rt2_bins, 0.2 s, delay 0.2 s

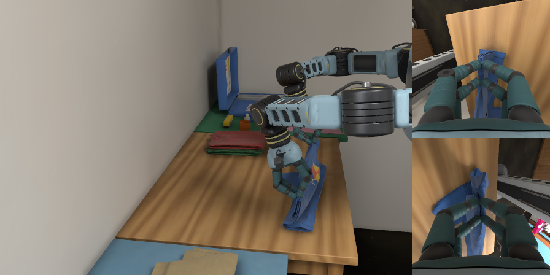R 370 -152 125, -34 3 -94, -94 6 34, 0, tips 18 -10 128, 19 5 128, -19 7 128, -19 -7 128. L 406 200 105, -35 2 -94, 93 -6 -35, 0, tips 19 9 128, 19 -7 128, -19 -8 128, -19 8 128. Base. Camera 397 1295 624, 20 -92 -33, -98 -21 -3

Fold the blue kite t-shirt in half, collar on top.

0 138 128 118 129 133 128 255 128 128 128 128 128 128 128 128 128 128 128 128 136 128 120 129 133 128 255 128 128 128 128 128 128 128 128 128 128 128 128 128 128 128
